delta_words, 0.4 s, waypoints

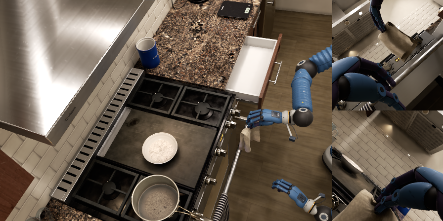R 194 1305 838, -70 70 13, -68 -71 17, 0, tips 16 36 144, 22 50 142, 6 51 143, -11 54 136. L 307 1573 627, -63 56 54, 43 83 -36, 37, tips 15 -16 145, 23 -67 142, 6 -67 142, -11 -68 137. Camera 2310, -14 79 60, 99 17 0

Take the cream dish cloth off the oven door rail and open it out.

R right 5 up 38 away 2 tipaway 1 tipright 2t501519497i498490496m500494497r500500500 L right 0 close 1t500499500i500501500r500500500
